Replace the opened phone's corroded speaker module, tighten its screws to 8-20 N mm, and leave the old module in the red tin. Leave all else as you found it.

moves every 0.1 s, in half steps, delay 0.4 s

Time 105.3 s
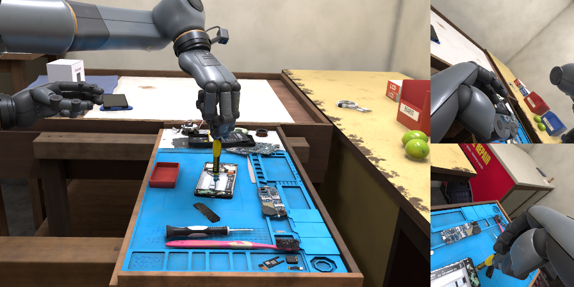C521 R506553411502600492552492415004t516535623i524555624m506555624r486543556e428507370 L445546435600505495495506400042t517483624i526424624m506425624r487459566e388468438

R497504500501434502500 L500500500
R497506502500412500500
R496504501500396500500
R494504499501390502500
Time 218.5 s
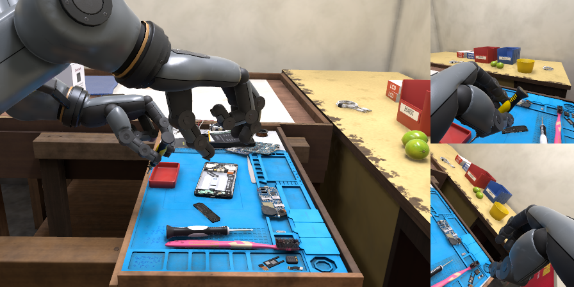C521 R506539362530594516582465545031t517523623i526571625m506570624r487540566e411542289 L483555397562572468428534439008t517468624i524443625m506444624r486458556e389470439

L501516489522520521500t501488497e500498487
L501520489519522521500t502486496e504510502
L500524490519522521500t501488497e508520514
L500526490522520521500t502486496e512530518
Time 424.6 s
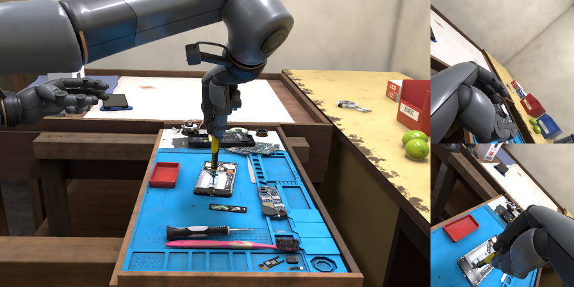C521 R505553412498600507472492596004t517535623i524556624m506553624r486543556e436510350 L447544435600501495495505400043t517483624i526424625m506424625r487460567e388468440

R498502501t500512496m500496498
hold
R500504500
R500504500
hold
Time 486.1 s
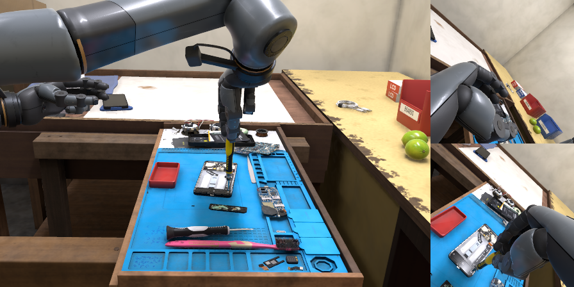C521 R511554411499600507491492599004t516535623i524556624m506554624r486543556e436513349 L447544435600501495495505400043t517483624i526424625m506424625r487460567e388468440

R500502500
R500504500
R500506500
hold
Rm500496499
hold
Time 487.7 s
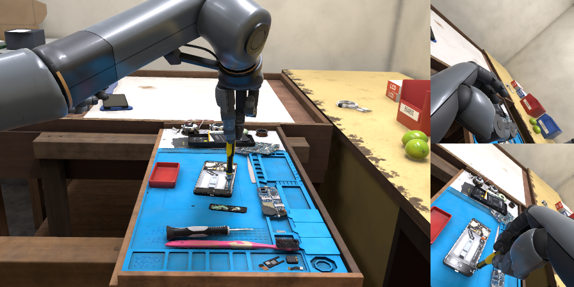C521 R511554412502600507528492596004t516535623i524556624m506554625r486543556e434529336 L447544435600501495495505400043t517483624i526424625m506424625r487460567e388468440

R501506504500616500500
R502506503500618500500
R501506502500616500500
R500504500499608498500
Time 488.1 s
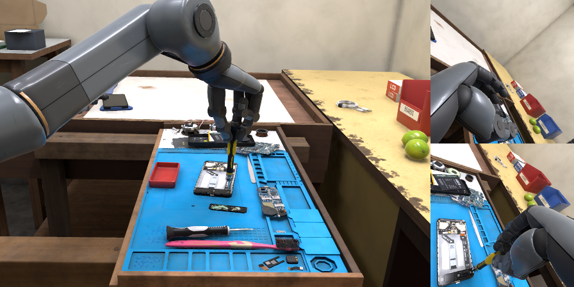C521 R512555412506600504586493550004t516535623i524556624m506554625r486543556e430537337 L447543435600501495495505400043t517483624i526424625m506424625r487460567e388468440

R497504500499584498500
R498506501497564500500e493442569
R498506501498556501500e494430563
R500506497500552500500t502511497m500495497
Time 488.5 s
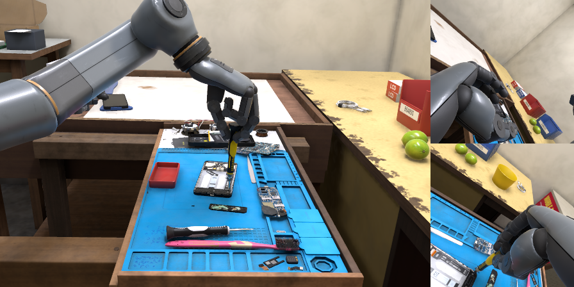C521 R512555412506600499595494469004t516535623i524556624m506554625r486543556e428531357 L447543435600501495495505400043t517483624i526424625m506424625r487460567e388468440

R500504497500532500500
Re494482515
hold
hold
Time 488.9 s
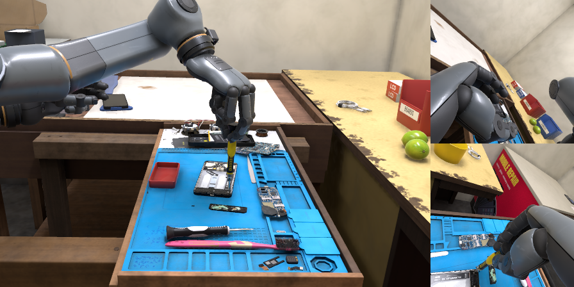C521 R511555412505600495570493429004t516535623i524556624m506554625r486543556e426518372 L447543435600501495495505400043t517483624i526424625m506424625r487460567e388468440

hold
R500498500
R500492500500496500500
R500492500500478500500
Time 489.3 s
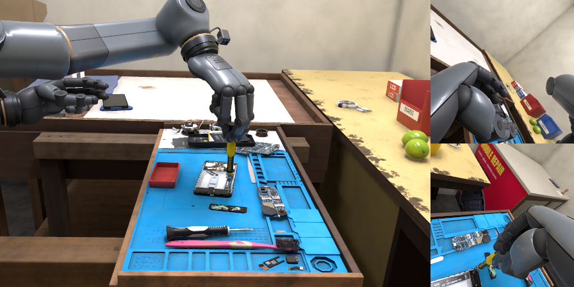C521 R511555412505600495563493423004t517535623i524556624m506554624r486543556e425515374 L447543435600501495495505400043t517483624i526424625m506424625r487460567e388468440

R499496498500458500500e520562435
R498498497500448500500e510570436
R498498497500444500500
R497498500500426500500
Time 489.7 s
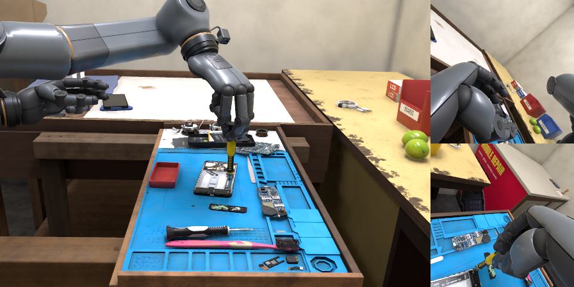C521 R511554412505600495565493425004t517535623i524556624m506554624r486543556e427518370 L447544435600501495495505400043t517483624i526424625m506424625r487460567e388468440

R497502500500402500500
R498500497502390499500
R496500498502386499500
R496498498500384500500
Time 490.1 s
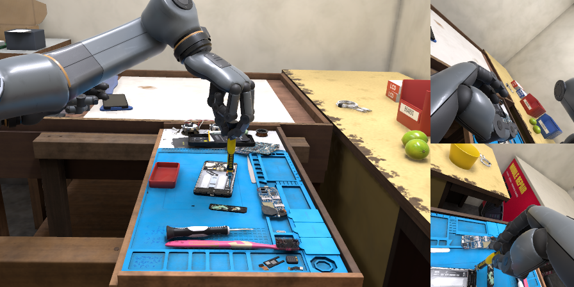C521 R511553412506600497590493457004t517535623i524556624m506554624r486543556e429531354 L447544435600501495495505400043t517483624i526424625m506424625r487460567e388468440

R497498500500384500500
R498498501501386502500
R500498500501390502500
R501498502503406500500
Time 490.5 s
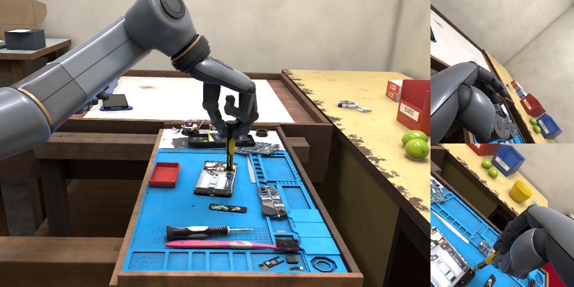C521 R510554412507600502593493536004t517535623i524556624m506554624r486543556e430537335 L447544435600501495495505400043t517483624i526424625m506424625r487460567e388468440

R501498502501428502500
R500498503501442502500
R500496503501446502500
R500498500500458500500
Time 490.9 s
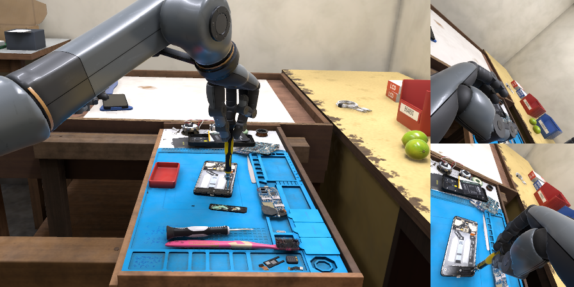C521 R510554411503600506538493592004t517535623i524556624m506554624r486543556e434528335 L447544435600501495495505400043t517483624i526424625m506424625r487460567e388468440

R498498501500478500500
hold
hold
hold
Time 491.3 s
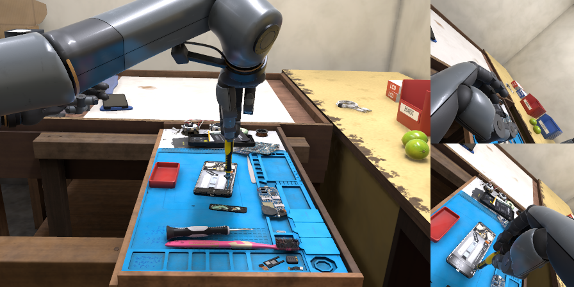C521 R510553412499600508496492600004t517535623i524556624m506554624r486543556e436515347 L447544435600501495495505400043t517483624i526424625m506424625r487460567e388468440

hold
R502502499
R502504496
R502502496
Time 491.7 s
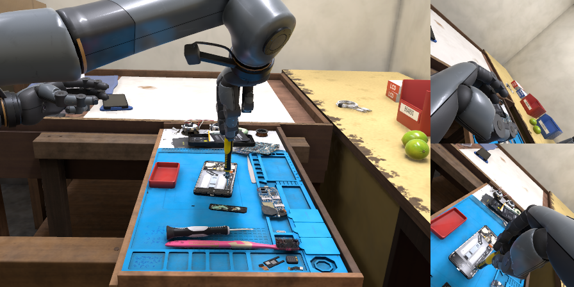C521 R510553412499600508490492599004t517535623i524556624m506554624r486543556e436513348 L447544435600501495495505400043t517483624i526424625m506424625r487460567e388468440

hold
hold
hold
R500502500
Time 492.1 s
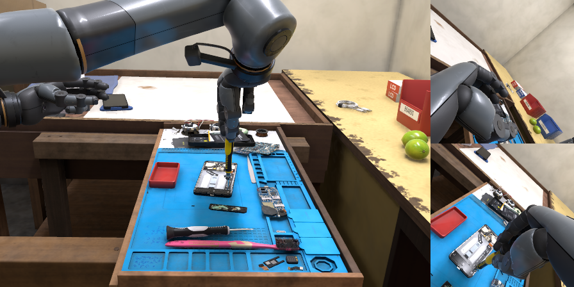C521 R510554411499600507490492599004t517535623i524556624m506554624r486543556e436513349 L447544435600501495495505400043t517483624i526424625m506424625r487460567e388468440

R500504500
R498504501
R498504501
hold
hold
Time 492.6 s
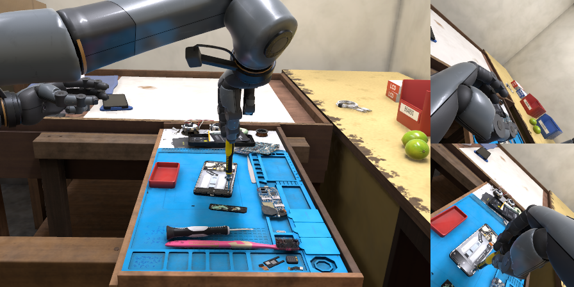C521 R510554411499600507490492599004t517535623i524556624m506554624r486543556e436513349 L447544435600501495495505400043t517483624i526424625m506424625r487460567e388468440

hold
R502504499500504500500
R502504499500522500500
R500504500500540500500
R498504501500550500500
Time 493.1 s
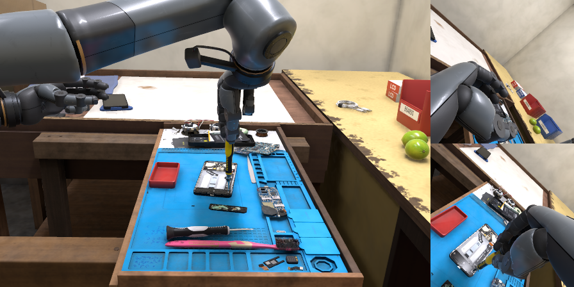C521 R510555411499600508490492599004t517535623i524556624m506554624r486543556e436513349 L447544435600501495495505400043t517483624i526424625m506424625r487460567e388468440

R500504503500558500500
R501504504501574502500
R499504506501590502500
R499504506500598500500
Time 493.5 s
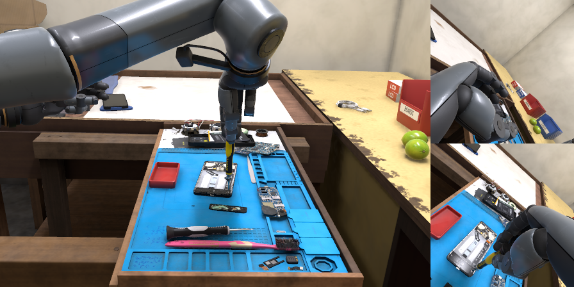C521 R511555411501600507510493599004t517535623i524556624m506554624r486543556e435524339 L447544435600501495495505400043t517483624i526424625m506424625r487460567e388468440

R499504506502598499500
R501504504502598499500
R501502504500586500500
R501502504499552498500
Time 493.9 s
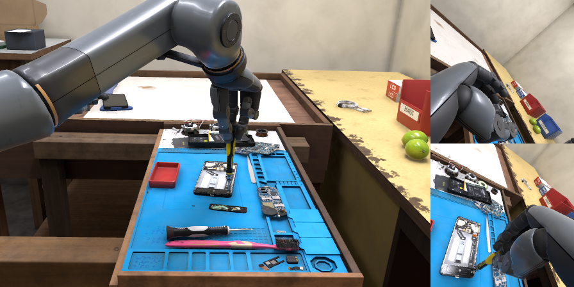C521 R511555412504600506563493578004t517535623i524556624m506554624r486543556e432534332 L447544435600501495495505400043t517483624i526424625m506424625r487460567e388468440

hold
hold
R502502499500540500500
R503502500501582502500
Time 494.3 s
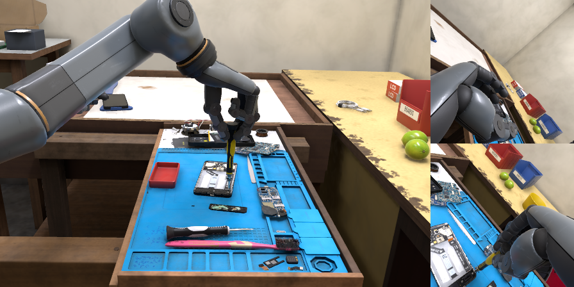C521 R511555413507600502597493525004t517535623i524556624m506554624r486543556e430537339 L447544435600501495495505400043t517483624i526424625m506424625r487460567e388468440

R501504504500598500500
R502504503499596498500
R502502499499580498500
R502504499500560500500e492444567
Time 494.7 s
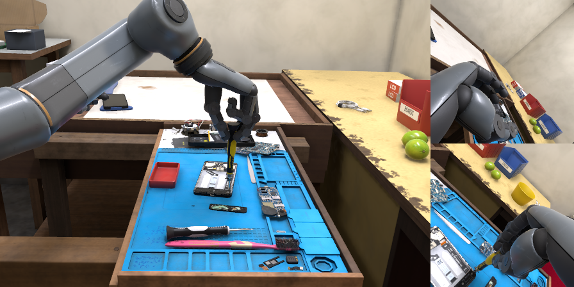C521 R511555412507600501600493502004t517535623i524556624m506554624r486543556e429535346 L447543435600501495495505400043t517483624i526424625m506424625r487460567e388468440

R500504500500550500500e493438559
R500504500500546500500
R502502499500532500500e479444557
hold
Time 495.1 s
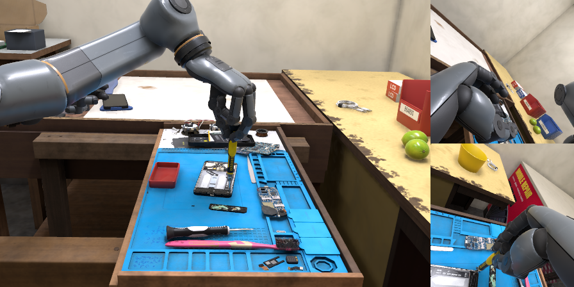C521 R512555412506600496582493443004t517535623i524556624m506554624r486543556e427525365 L447544435600501495495505400043t517483624i526424625m506424625r487460567e388468440

Rt501509497m500496499
R502502499500500500500t501510497
Rt501511497m500495499
Rm500495498
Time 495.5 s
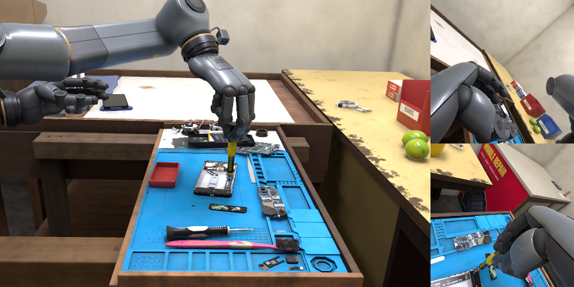C521 R512554412505600494563492423004t517535623i524556624m506554624r486543556e424514375 L447543435600501495495505400043t517483624i526424625m506424625r487460567e388468440

hold
R500498500
R500492500500498500500
R500492503500484500500t501508498i500495498m500497498
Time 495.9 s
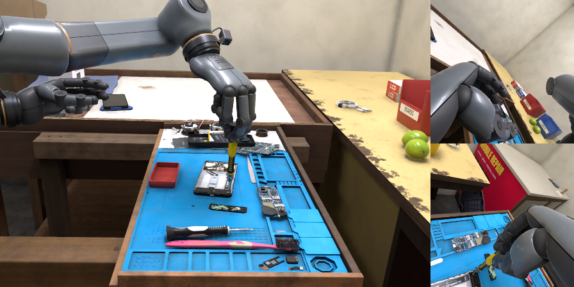C521 R512554412505600494563492422004t516535623i524556624m506554625r486543556e424513375 L447544435600501495495505400043t517483624i526424625m506424625r487460567e388468440

R498494501500466500500t501507498e524556437
R499498498500454500500t501508497e518568432
R500498497500452500500t502510497i500494498m500496498
R499498498500448500500t502511497i500493498m500495498e507552441
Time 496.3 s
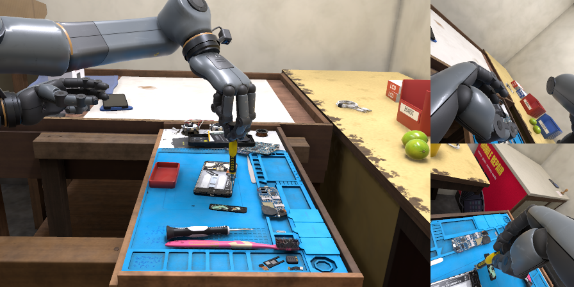C521 R512554412505600494564492424004t516535623i524556624m506554625r486543556e426516372 L447544435600501495495505400043t517483624i526424625m506424625r487460567e388468440

R497500500500426500500
R497500500500402500500
R496500498500388500500
R495500497501386502500e505516407
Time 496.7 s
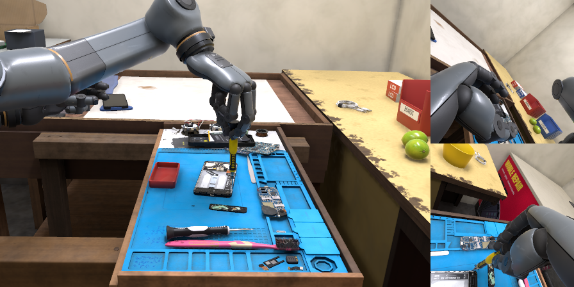C521 R512553412507600496586492449004t517535623i524557624m506554624r486543556e429528359 L447544435600501495495505400043t517483624i526424625m506424625r487460567e388468440

R496500498501384502500
R497498500501384502500
R498500497501388502500
R500498497503392500500
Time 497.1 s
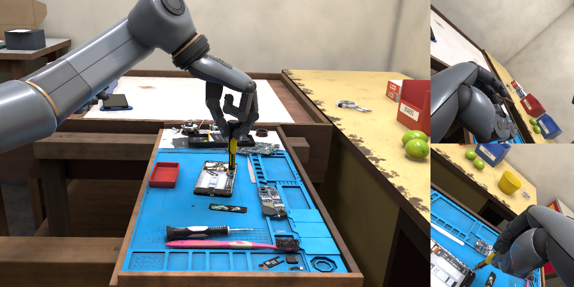C521 R511554412507600501598493519004t517535623i524557625m506554625r486543556e430537338 L447544435600501495495505400043t517483624i526424625m506424625r487460567e388468440

R500496500503410500500
R498496501501432502500
R500498500501444502500
R500498500501448502500
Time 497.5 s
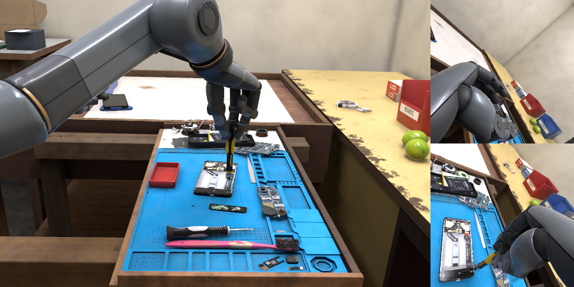C521 R510554411504600505551494586004t517535623i524557625m506554625r486543556e433530333 L447544435600501495495505400043t517483624i526424625m506424625r487460567e388468440

R499498498500460500500
hold
hold
R499500498500500500500
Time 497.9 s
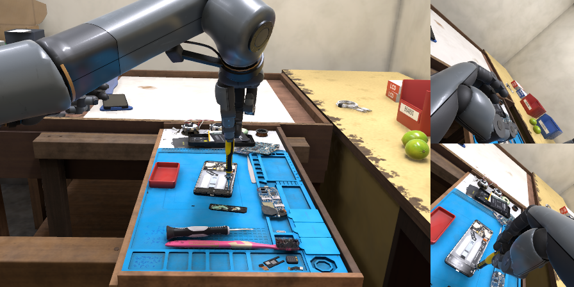C521 R511554411500600508503493600004t517535623i524557625m506554625r486543556e436517344 L447544435600501495495505400043t517483624i526424625m506424625r487460567e388468440

hold
R502502499
R504504499
hold
